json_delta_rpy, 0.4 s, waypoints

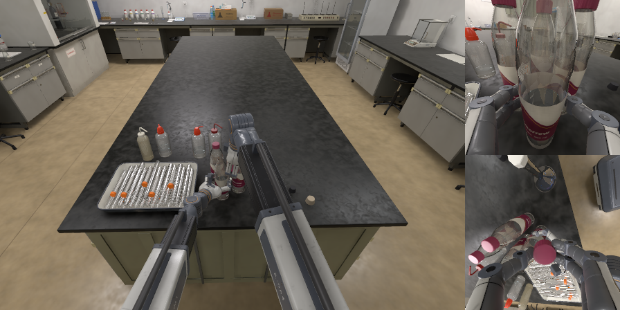R 671 -23 280, 28 6 -96, -91 33 -24, 24, tips 0 -19 144, 12 22 145, -12 22 146. L 766 31 122, 86 -40 -31, -43 -90 0, 53, tips 0 35 145, 12 -34 146, -12 -35 146. Camera 47 -2 862, 77 -2 -64, -2 -100 0

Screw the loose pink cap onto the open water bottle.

{"right": {"position": {"x": 20.3, "y": 42.4, "z": 14.4}, "rotation": {"roll": -3.0, "pitch": 13.7, "yaw": 1.8}, "grip": 0.07, "thumb": {"thumb_x": 0.0, "thumb_y": 18.9, "thumb_z": -8.0}, "index": {"index_x": 0.0, "index_y": -15.9, "index_z": -5.4}, "middle": {"middle_x": 0.0, "middle_y": -16.0, "middle_z": -5.4}}, "left": {"position": {"x": -39.7, "y": -11.1, "z": 2.7}, "rotation": {"roll": -0.1, "pitch": 0.0, "yaw": 0.0}, "grip": 0.30, "thumb": {"thumb_x": 0.0, "thumb_y": -23.3, "thumb_z": -6.0}, "index": {"index_x": 0.0, "index_y": 18.4, "index_z": -4.0}, "middle": {"middle_x": 0.0, "middle_y": 17.6, "middle_z": -3.8}}}
